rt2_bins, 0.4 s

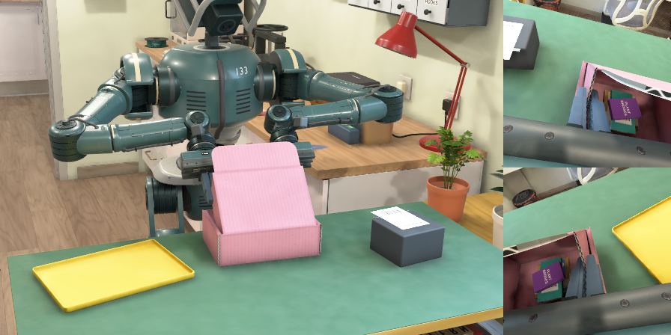R 501 -101 117, 82 0 -57, -1 -100 -3, 2. L 499 103 121, 82 2 -57, 3 -100 1, 5. Base. Camera 1960 -426 697, -91 26 -32, 27 96 2

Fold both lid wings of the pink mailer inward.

0 128 128 128 128 128 128 255 127 128 129 127 128 129 204 128 128 128
